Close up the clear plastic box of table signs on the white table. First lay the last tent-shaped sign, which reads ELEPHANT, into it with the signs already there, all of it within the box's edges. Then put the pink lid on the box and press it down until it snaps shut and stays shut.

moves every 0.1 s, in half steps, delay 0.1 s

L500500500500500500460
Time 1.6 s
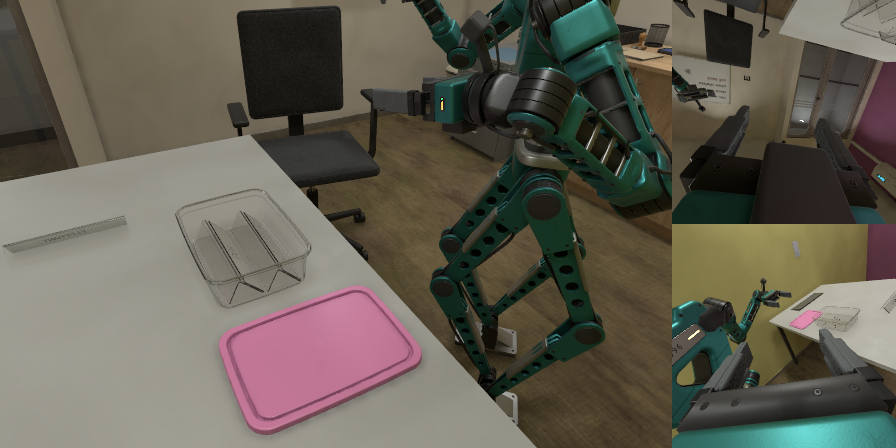C534 R539532534489515402403518514094e593578600 L525552419438518576422498437094e616583400

L500502498498500498460
L499502492494500497460
L498506484487500494460
L497510476481500491460
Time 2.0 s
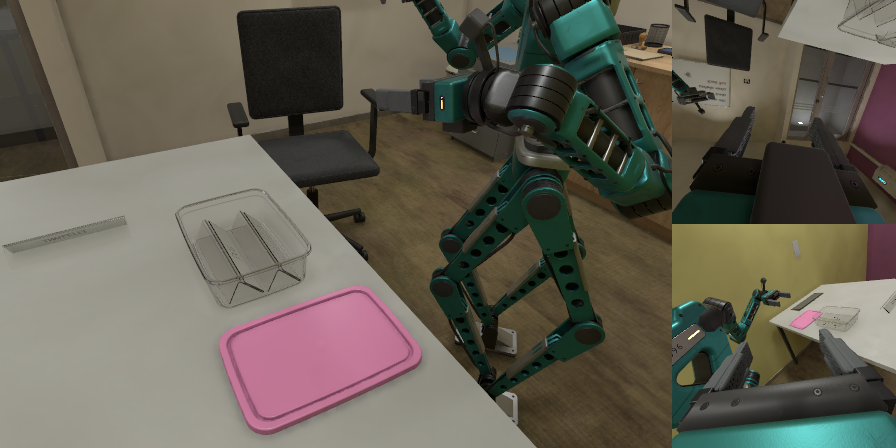C534 R539532534489515402403518514094e593578600 L525553417439524575422497438071e616580398

L496512468476500487460
L495512462472500486463
L494514458468500484500
L496514456468500484500
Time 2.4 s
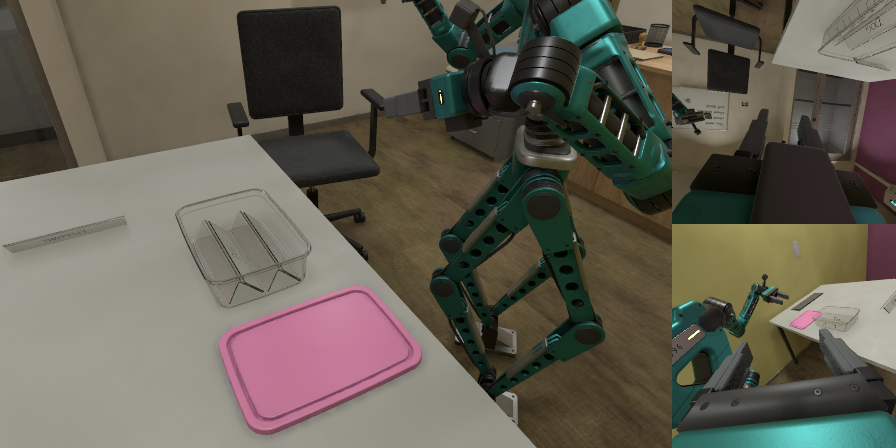C534 R539532534489515402403518514094e593578600 L524556409443546568421493439035e614572389

L496512456467502482500
L496512456467502482500
L496512456468500484500
L496512456468500484500
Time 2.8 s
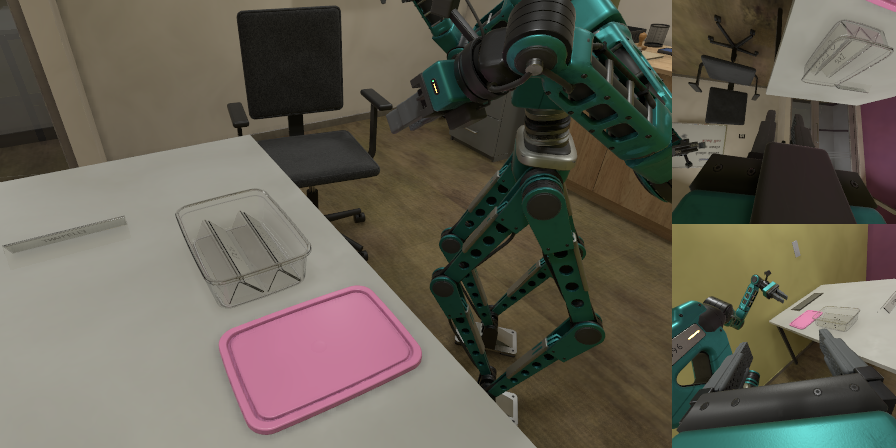C534 R539532534489515402403518514094e593578600 L523558399451568555419489442025e610562381

L496510456468500484500
L496510456468500484500
L498512454468500484500
L498514454467500482500
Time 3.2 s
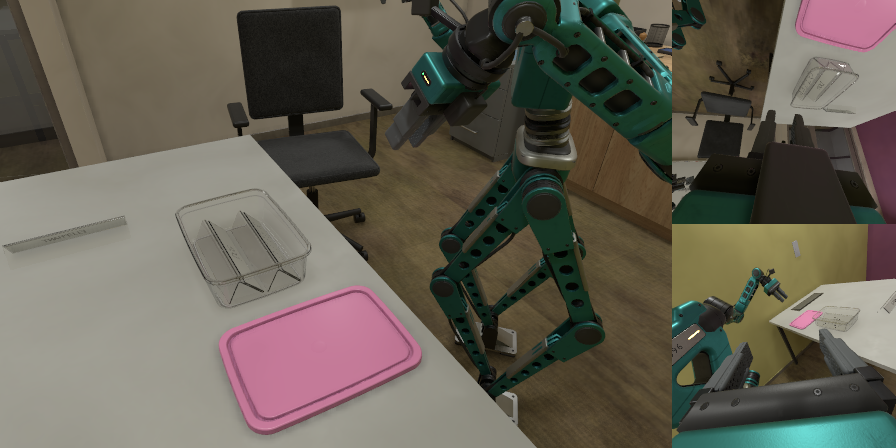C534 R539532534489515402403518514094e593578600 L523561389461585536418485445025e606553377

L498514454467500482500
L496514454468500484500e475484491
L496514454468500484500e473488494
L498516454468500484500
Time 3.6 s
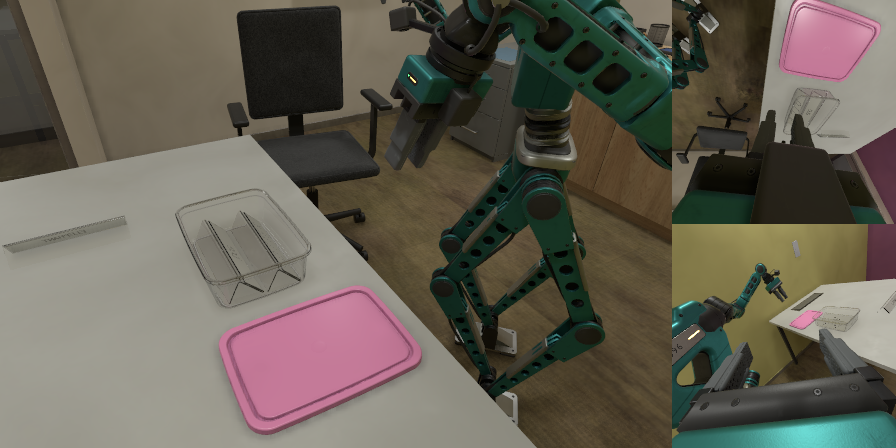C534 R539532534489515402403518514094e593578600 L522564379473595514415483450025e601549374

L498516458470500484500
L499514462474500487500e481492496
L498512470481500491500e486504500
L499508480487500494500
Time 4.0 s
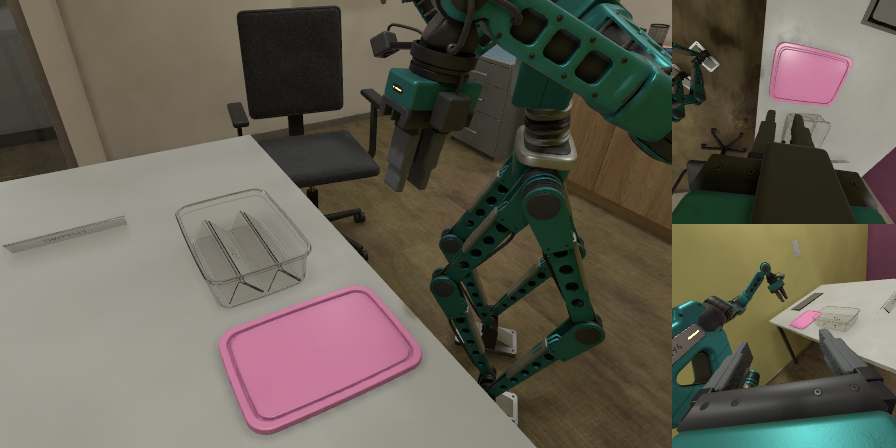C534 R539532534489515402403518514094e593578600 L522567371482598497414482453025e598546373

L499504490491500495500
hold
L500500500500500500500
hold
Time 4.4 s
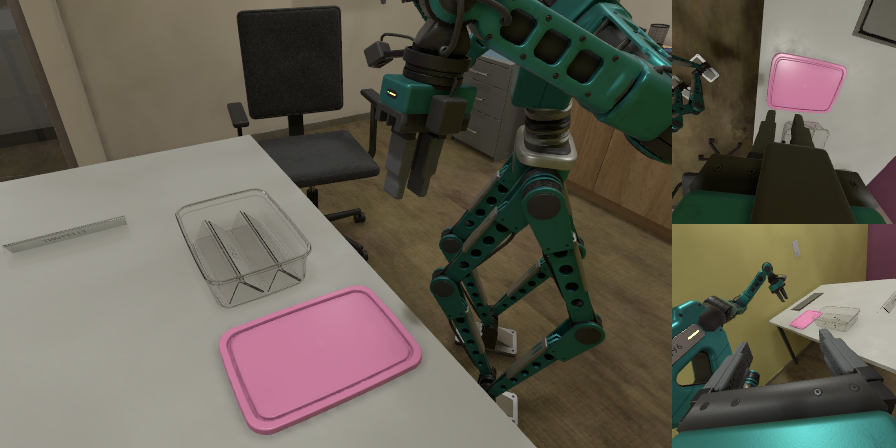C534 R539532534489515402403518514094e593578600 L522568369485599492413483454025e596546373

hold
R500504500 L500504500
R500514500e500514500 L500514500e500514500
R500526500e498528500 L500526500e500528500
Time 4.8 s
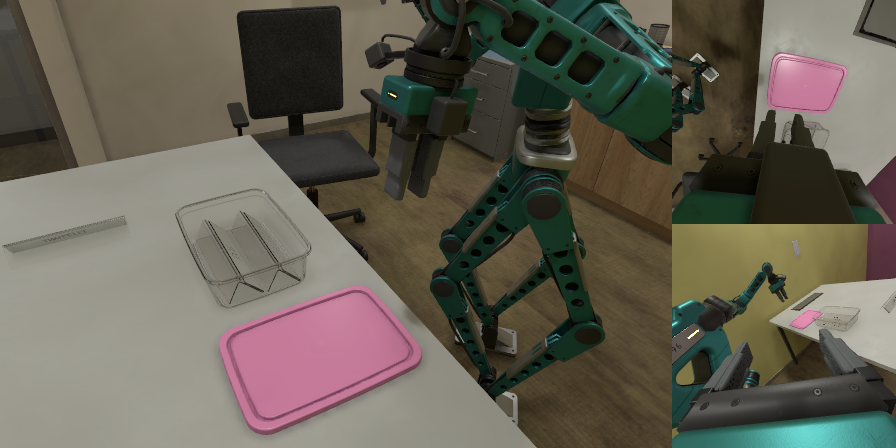C534 R539533534489515402403518514094e593579600 L522569369485598492413483454025e597547373

R500536500e498538500 L500538500e500538500
R500546500e502544500 L500546500e502542500
R500552500e506548499 L500552500e502546502
R500546500e504544499 L500546500e502544500
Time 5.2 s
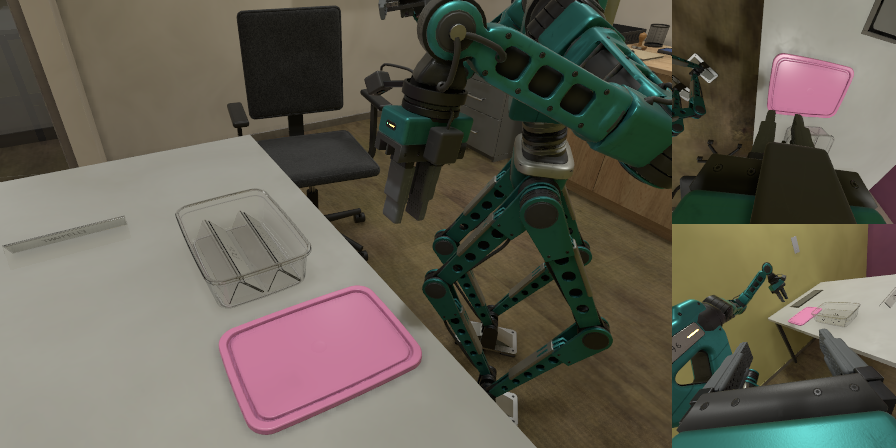C534 R539543534489515402403518514094e594589600 L522579369485598492413483454025e597556373

R500540500e500540500 L500540500e500540500
R500540500e500540500 L500540500e500540500
R500540500e500540500 L500540500e500540500
R500540500e500540500 L500540500e500540500
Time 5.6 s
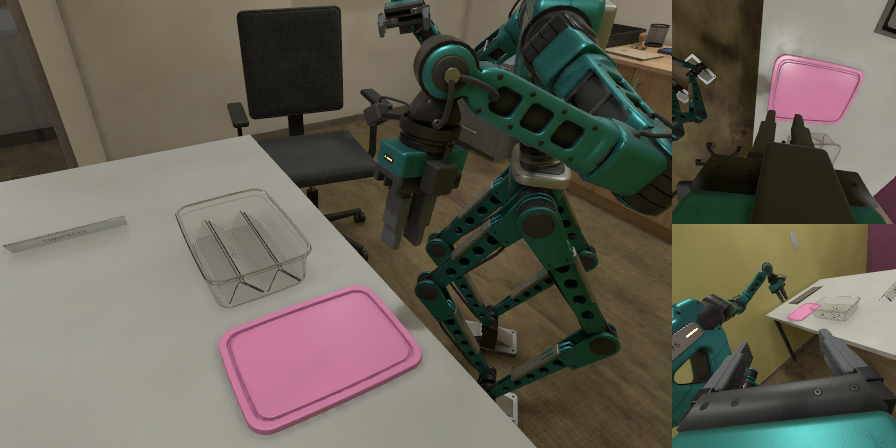C534 R539552534489515402403518514094e594598600 L522588369485598492413483454025e597565373

R500540500e500540500 L500540500e500540500
R500538500e498538500 L500538500e500540500
R500538500e500540500 L500538500e500540500
R500538500e500538500 L500538500e500540500
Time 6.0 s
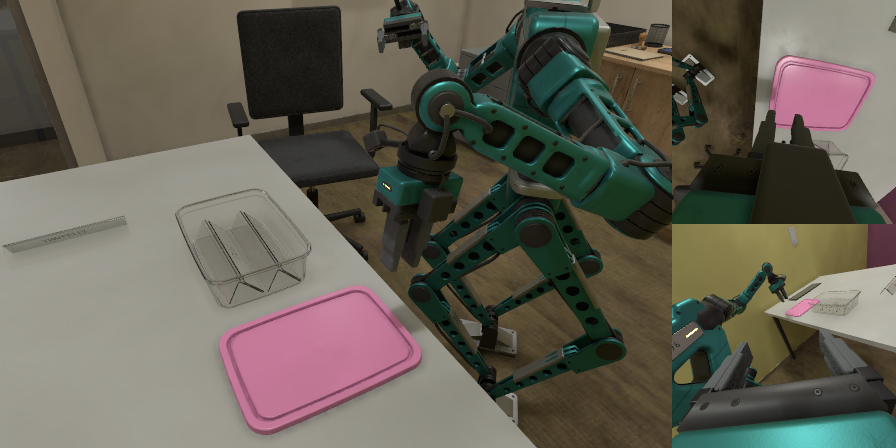C534 R539561534489515402403518514094e594606600 L522597369485598492413483454025e597574373

R500538500e500538500 L500538500e500538500
R500536500e498538500 L500536500e500538500
R500530500e494536503 L500530500e498536498
R500520500e492524503 L500520500e496528499
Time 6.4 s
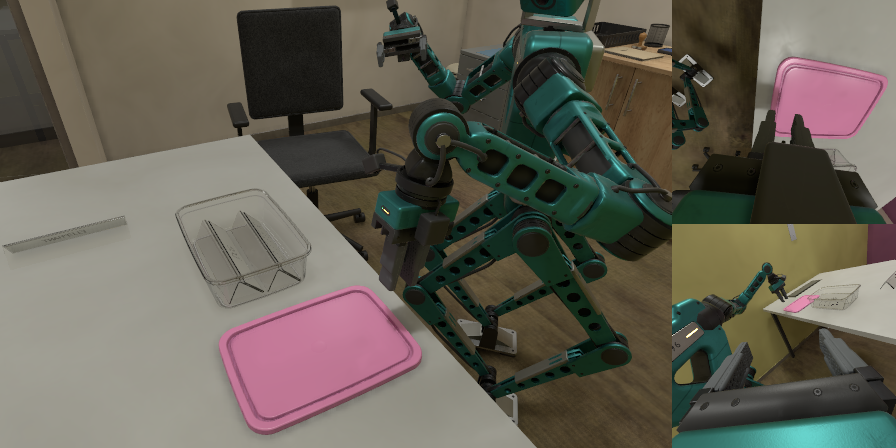C534 R539569534489515402403518514094e594615600 L522605369485598492413483454025e597582373

hold
hold
hold
hold
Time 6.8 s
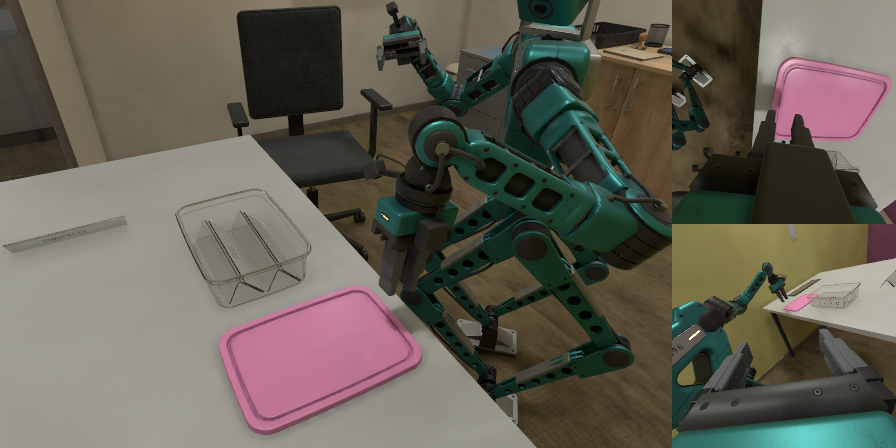C534 R539570534489515402403518514094e593616600 L522605369485598492413483454025e596584373

hold
L500508502
L501518504
R500500500 L501534506
L501546508500502500500
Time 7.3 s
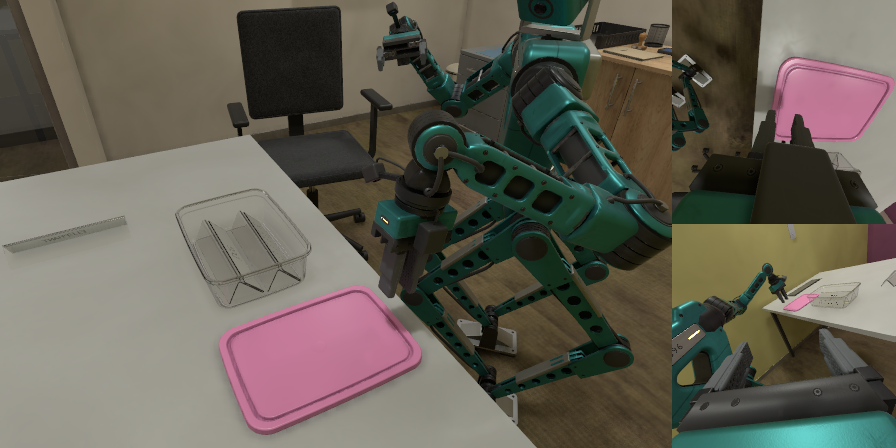C534 R539570534489515402403518514094e593616600 L522608370485598492413483454025e598585373

L501550508
L501550508e509526509
L501544506e507528509
L499534504
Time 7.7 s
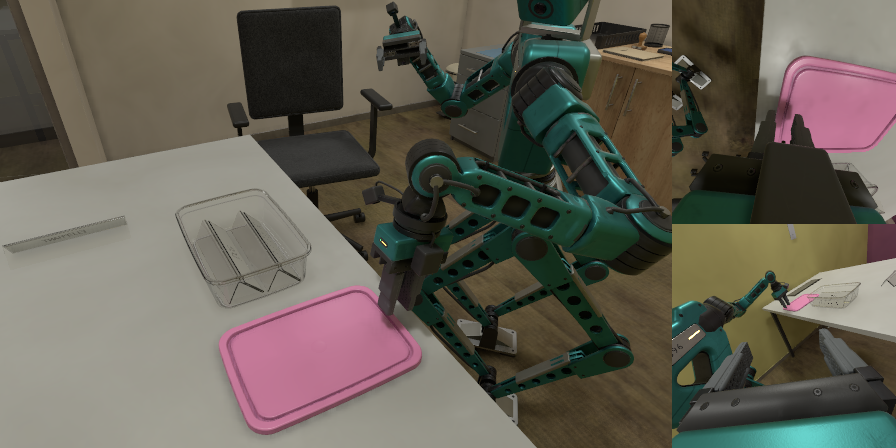C534 R539570534489515402403518514094e593616600 L522619371485598492413483454025e600589375

L500524502
L500516500
L500510498
L500510498
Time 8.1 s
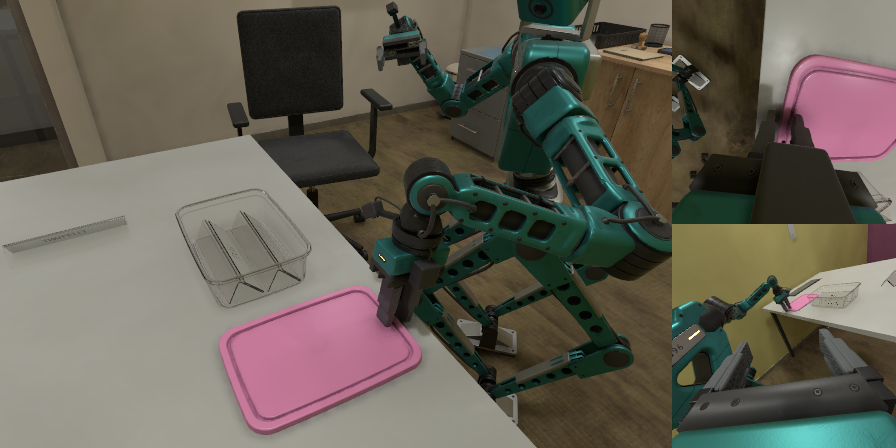C534 R539570534489515402403518514094e593616600 L522623372484598492413482454025e601590375

hold
L500510500500500500497
hold
hold
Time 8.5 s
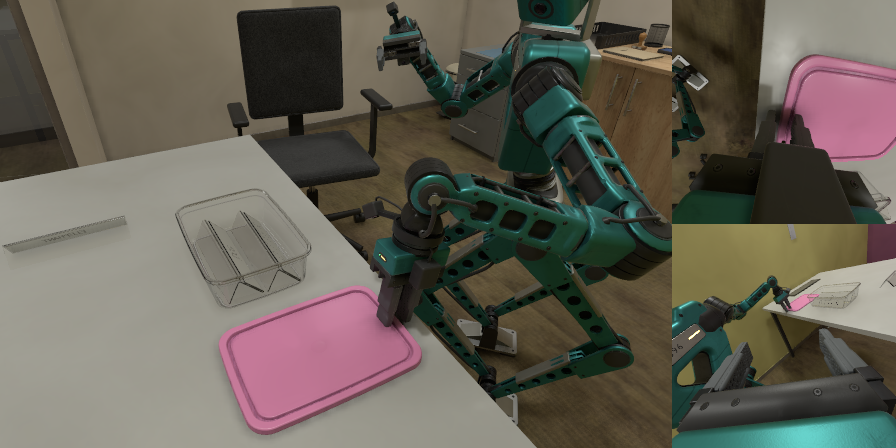C534 R539570534489515402403518514094e593616600 L522623372484598491413481455022e601591376

L502510500502500498497
hold
L502512500502500498497
hold
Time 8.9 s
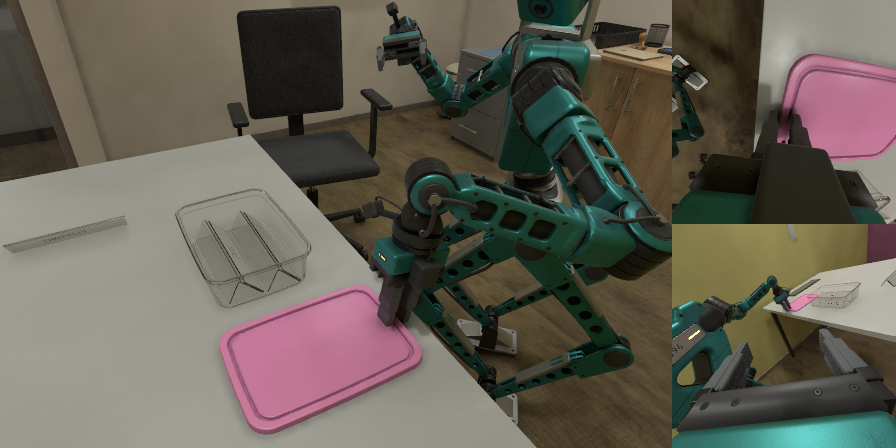C534 R539570534489515402403518514094e593616600 L522623372483598491413481455017e601591376

L504512499502500498497
hold
hold
L502512500501498496497
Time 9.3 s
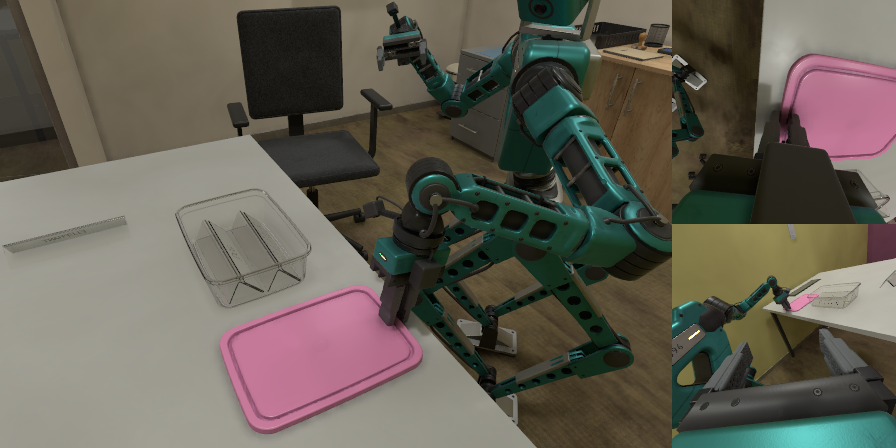C534 R539570534489515402403518514094e593616600 L522623372483598491413481455015e601591376

hold
L502512498502500498497
hold
hold
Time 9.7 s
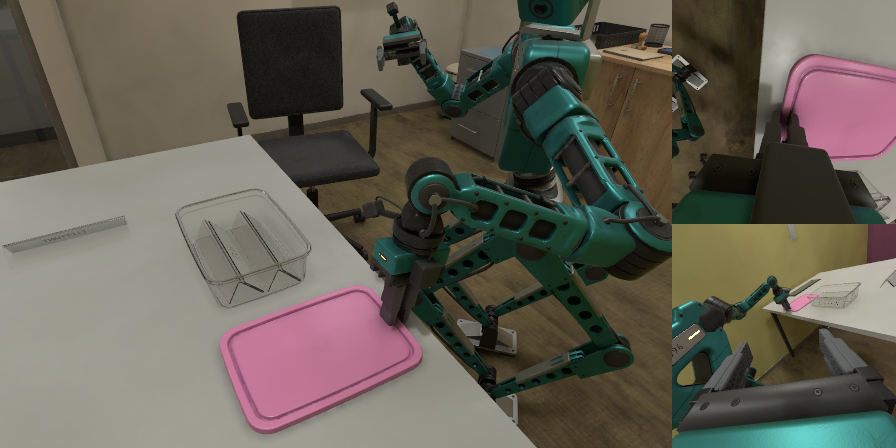C534 R539570534489515402403518514094e593616600 L522623372484598492413482455012e601591376

L500512498502500498497
hold
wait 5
L504510501
L511508505
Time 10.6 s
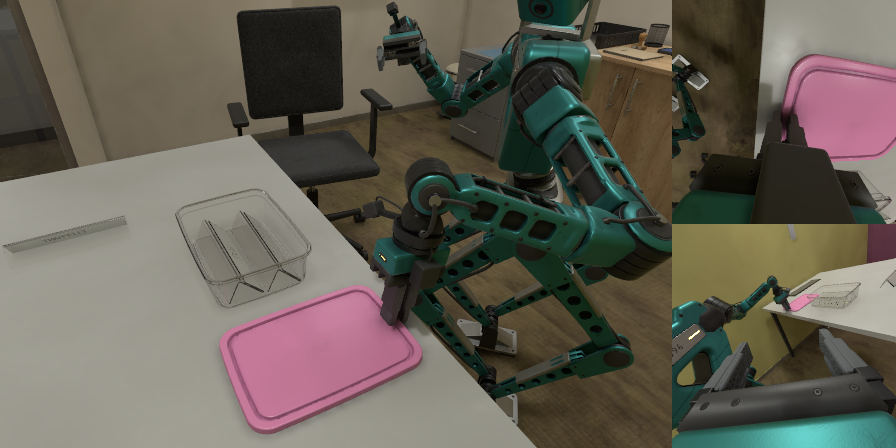C534 R539570534489515402403518514094e593616600 L522623372484598492413482455012e601591376

L521506509
L530504514
L537504519
L543502522
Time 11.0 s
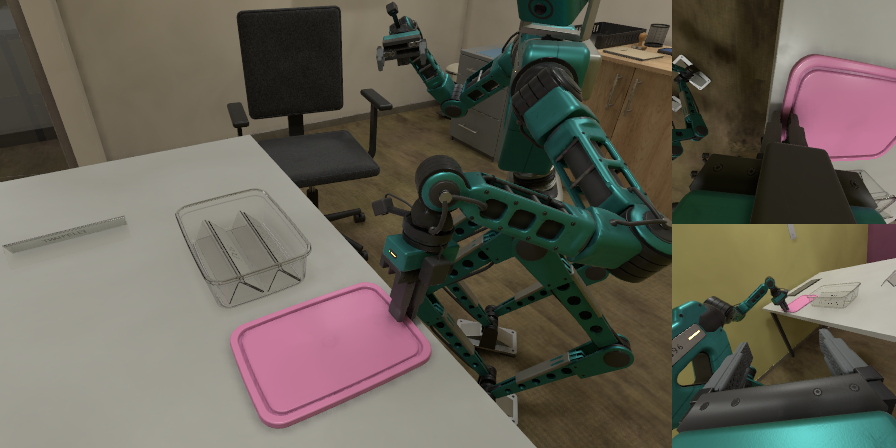C534 R539570534489515402403518514094e593616600 L527623375484598492413482455012e606593377

L545502522
L543502520500498498500e538504511
L537502519e534504512
L531502518
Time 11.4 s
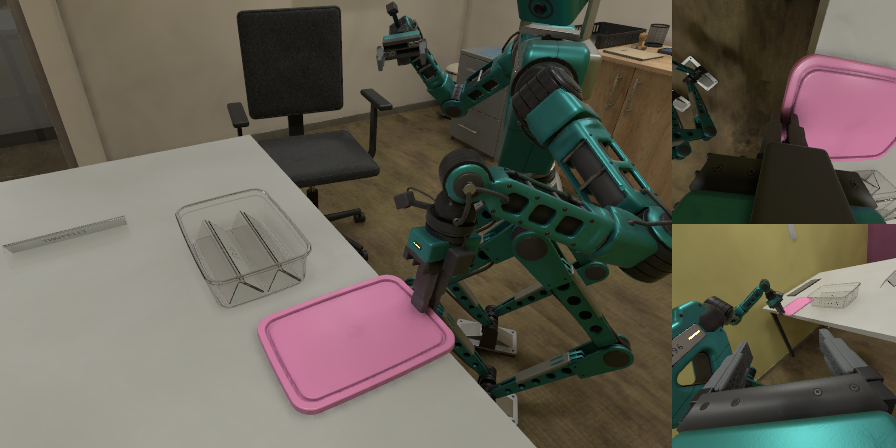C534 R539570534489515402403518514094e593616600 L536623379484598491413482454012e614595380

L522502513
L515502508500500500508
L506500503
hold
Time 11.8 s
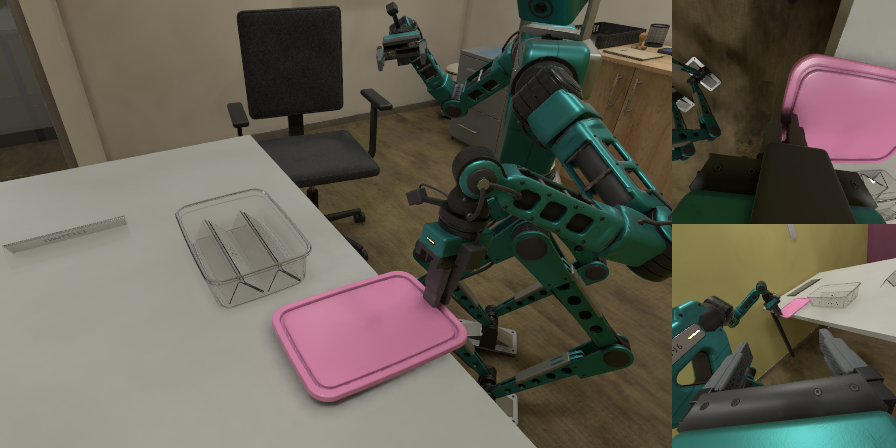C534 R539570534489515402403518514094e593616600 L540623381484598491413482454016e617596382

hold
hold
hold
L500494500
L500486500500500500510
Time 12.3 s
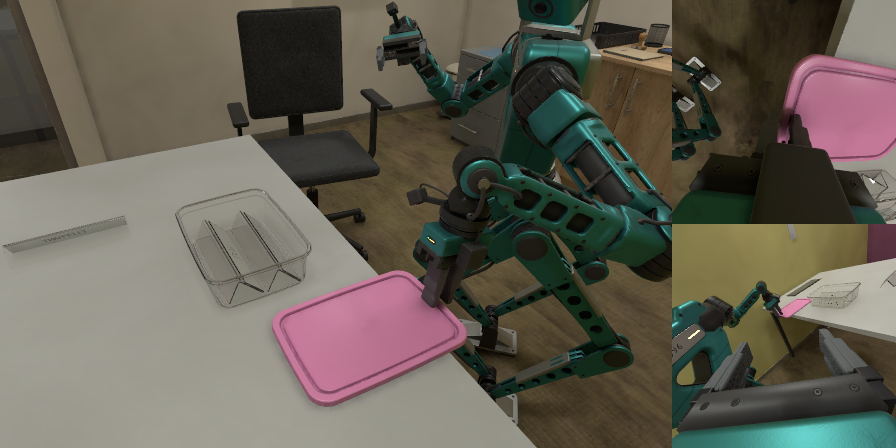C534 R539570534489515402403518514094e593616600 L540623381484598491413482454020e617596382

L502480498501502504500
L503478494499504508500
L507480489496504515500
L508484487495506523500
